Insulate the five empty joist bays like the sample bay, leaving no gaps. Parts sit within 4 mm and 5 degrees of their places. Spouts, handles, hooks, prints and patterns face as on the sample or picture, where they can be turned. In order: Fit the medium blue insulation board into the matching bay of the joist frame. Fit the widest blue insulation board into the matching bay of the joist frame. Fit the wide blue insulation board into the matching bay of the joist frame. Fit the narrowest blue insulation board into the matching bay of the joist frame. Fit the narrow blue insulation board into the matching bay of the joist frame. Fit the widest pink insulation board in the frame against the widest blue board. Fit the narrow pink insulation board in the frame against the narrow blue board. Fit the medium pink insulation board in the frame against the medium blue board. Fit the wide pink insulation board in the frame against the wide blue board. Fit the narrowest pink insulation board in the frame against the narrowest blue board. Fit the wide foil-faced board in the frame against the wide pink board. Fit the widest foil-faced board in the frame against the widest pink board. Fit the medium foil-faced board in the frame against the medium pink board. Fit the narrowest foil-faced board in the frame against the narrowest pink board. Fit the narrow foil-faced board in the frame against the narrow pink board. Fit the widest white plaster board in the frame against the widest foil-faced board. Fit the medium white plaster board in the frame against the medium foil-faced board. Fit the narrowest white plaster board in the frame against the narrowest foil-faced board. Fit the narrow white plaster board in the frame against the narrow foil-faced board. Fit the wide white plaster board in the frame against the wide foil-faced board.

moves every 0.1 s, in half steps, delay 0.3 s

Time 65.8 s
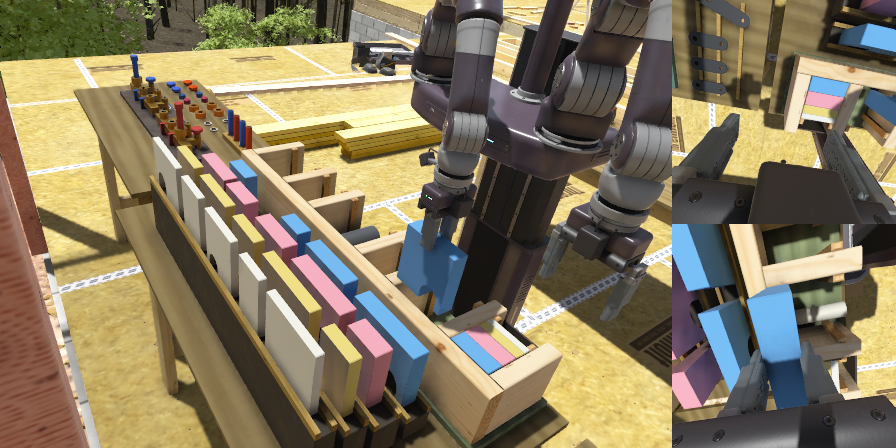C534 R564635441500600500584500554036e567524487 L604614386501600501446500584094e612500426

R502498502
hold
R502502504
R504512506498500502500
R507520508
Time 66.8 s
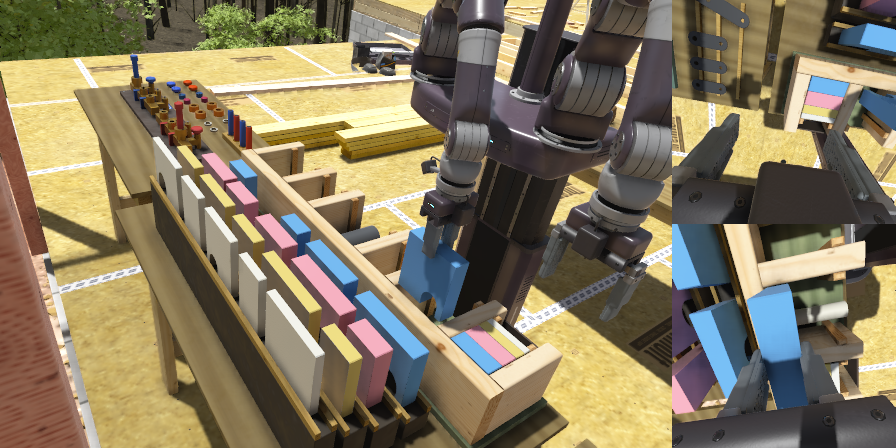C534 R565639441499600499584501554036e568527485 L604614387501600501446500584094e612500426

R496558500
R496564500
R498566500
R498566500498500502500
R498560502
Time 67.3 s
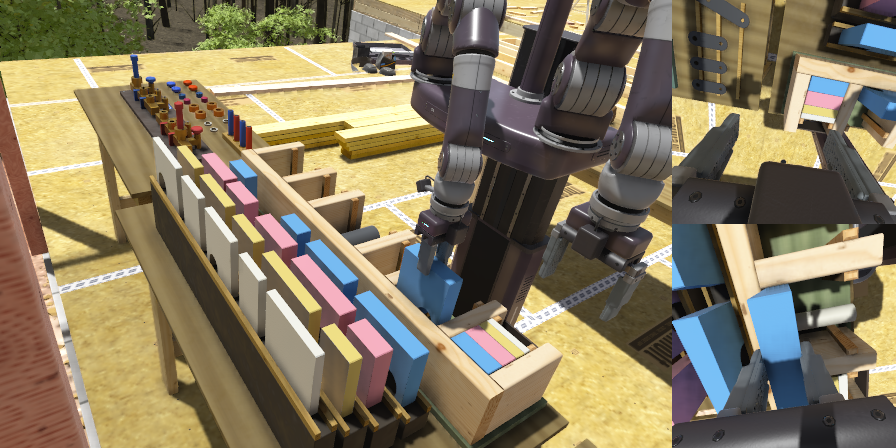C534 R565651441499600500584501554036e568535482 L604614387501600501446500584094e612500426

R500552504
R500542504498500500500
R500530504
R500516502
R500506502
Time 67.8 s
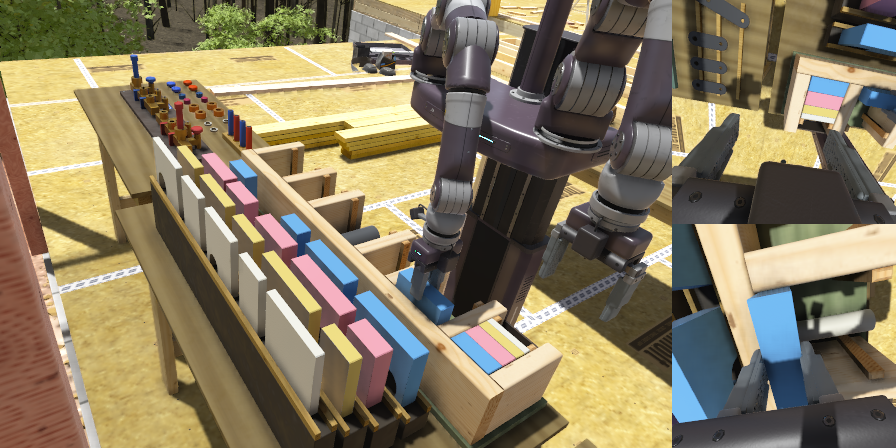C534 R564666440498600499584502554036e568549479 L604614387501600501446500584094e612500426

hold
hold
R502500502500500500512
hold
R500498502
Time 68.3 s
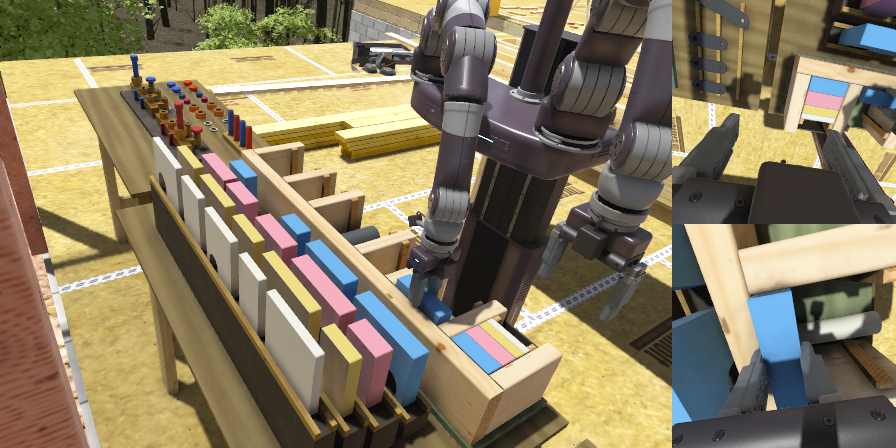C534 R564670441498600499584502554036e568553478 L604614387501600501446499584094e612500426

hold
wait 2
R500486502
R502464502
R502460502
R502474504
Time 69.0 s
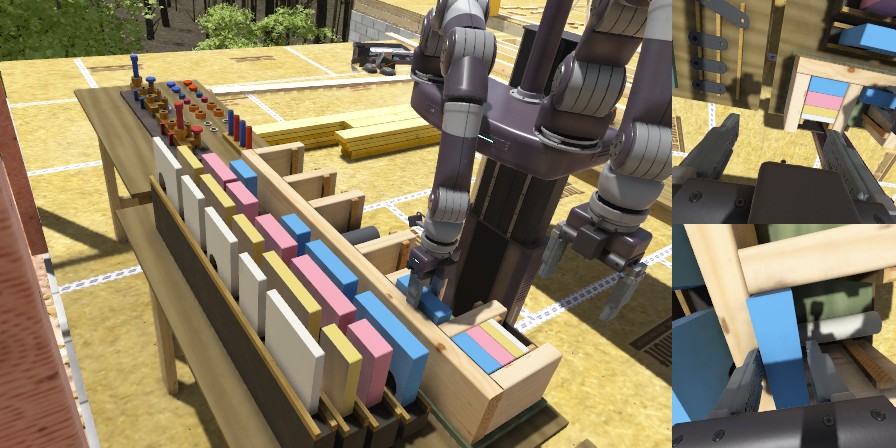C534 R564670440498600499584502554048e568553478 L604614387501600501446499584094e612500426

hold
hold
R502498502500500500465
hold
hold
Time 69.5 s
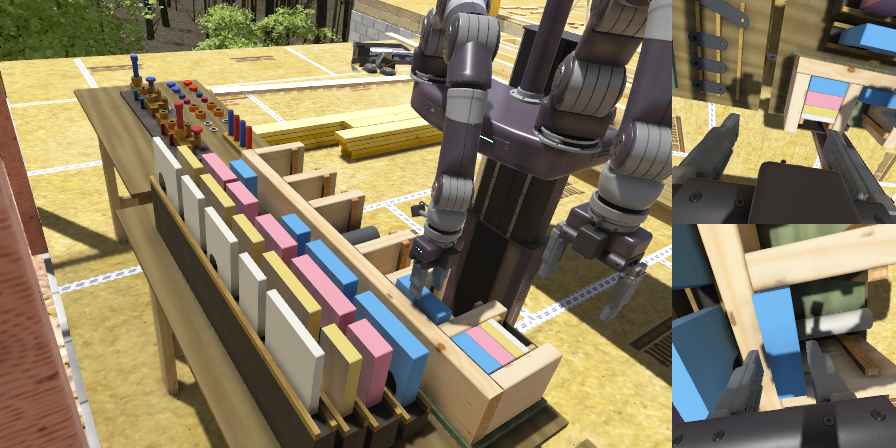C534 R564664441498600499584502554048e568548479 L604614387501600501446499584094e612500426

L500498504
R500500504
R500508504
R500516502
R500518502
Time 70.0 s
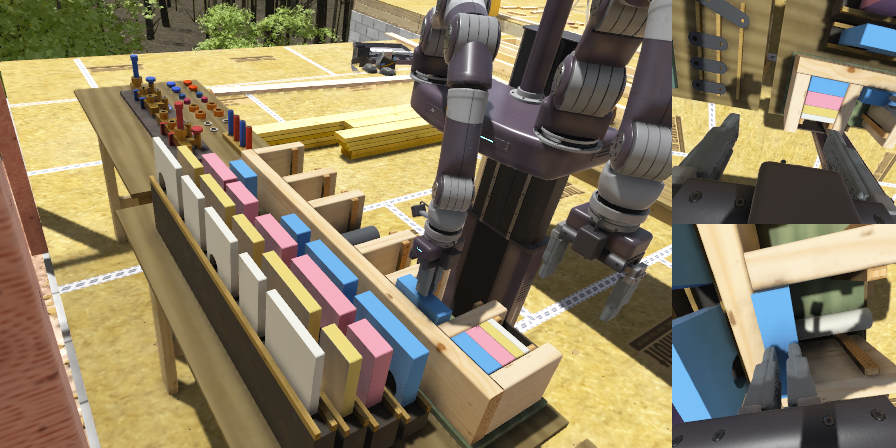C534 R565664440498600499584502554013e568548479 L604614387501600501446499584094e612500426

R500518502
R500522504
R500520504
R500516504
R500510502
